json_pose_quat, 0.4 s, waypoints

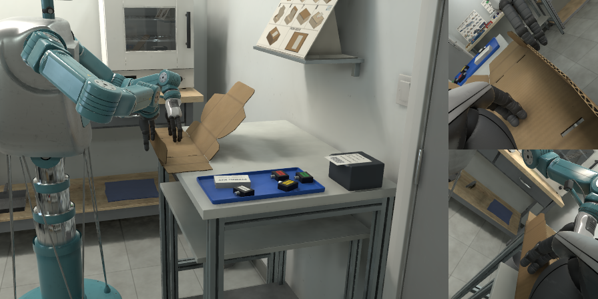R 338 -125 967, 2 7 -100, 19 98 8, 78, tips 15 0 125, 21 93 125, 4 93 125. L 445 38 937, 1 -1 -100, -11 99 -1, 73, tips 16 -1 124, 20 -89 126, 4 -89 125. Base. Camera 226 -1705 1442, 22 93 -30, 97 -23 1
{"right": {"position": [0.338, -0.125, 0.967], "rotation": [0.004, 0.094, 0.995, 0.038], "gripper": 0.078, "thumb": [0.015, 0.000, 0.125], "index": [0.021, 0.093, 0.125], "middle": [0.004, 0.093, 0.125]}, "left": {"position": [0.445, 0.038, 0.937], "rotation": [0.006, -0.053, 0.999, -0.005], "gripper": 0.073, "thumb": [0.016, -0.001, 0.124], "index": [0.020, -0.089, 0.126], "middle": [0.004, -0.089, 0.125]}, "base": [0.000, 0.000, 0.000]}

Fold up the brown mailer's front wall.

{"right": {"position": [0.373, -0.121, 0.970], "rotation": [-0.002, 0.091, 0.996, 0.001], "gripper": 0.079, "thumb": [0.015, -0.001, 0.125], "middle": [0.003, 0.095, 0.125]}, "left": {"position": [0.444, 0.042, 0.924], "rotation": [0.001, -0.052, 0.999, -0.003], "gripper": 0.058, "thumb": [0.015, -0.007, 0.124], "index": [0.021, -0.086, 0.126], "middle": [0.004, -0.088, 0.125]}, "base": [-0.001, 0.000, -0.001]}
